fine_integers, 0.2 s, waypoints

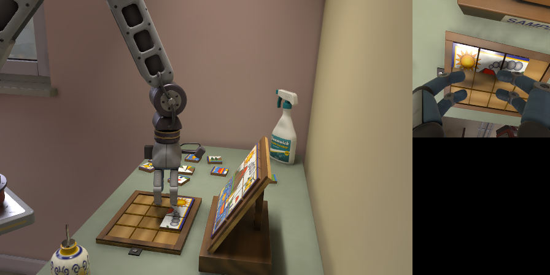R 674 -217 818, 0 0 -100, -68 -73 0, 50, tips 18 -33 132, 18 33 132, -18 33 132, -18 -33 132. Base. Camera 142 -841 1242, 69 65 -31, 69 -72 4
67435,-21707,81811,29237,-11470,-74,5016,1844,-3330,13250,1842,3286,13217,-1842,3318,13223,-1842,-3347,13234,0,0,0

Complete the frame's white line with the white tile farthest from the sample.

70785,-15793,81935,30374,-8145,-25,5065,1844,-3376,13249,1842,3299,13256,-1842,3340,13262,-1842,-3371,13279,5,-7,3
